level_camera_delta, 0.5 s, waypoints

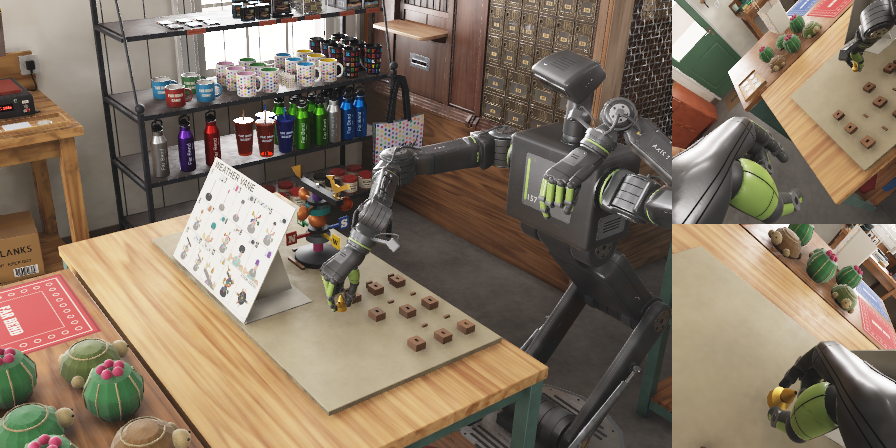R 13 946 1571, 0 100 0, -83 0 -55, 10, tips 15 30 124, 15 66 125, 7 44 65, -10 41 57, -22 40 52. L 457 653 1456, -1 100 1, 91 0 41, 21, tips 15 -22 124, 15 -72 126, 6 -43 74, -10 -40 66, -21 -39 59. Base. Camera 1008, 0 42 91, 100 0 0

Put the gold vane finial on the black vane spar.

R494386536500501500490t501515495i502485496m500501498r499501499l500501498 L500500500500500500501t500500500i500500500m500500500r500500500l500500500 B500500500
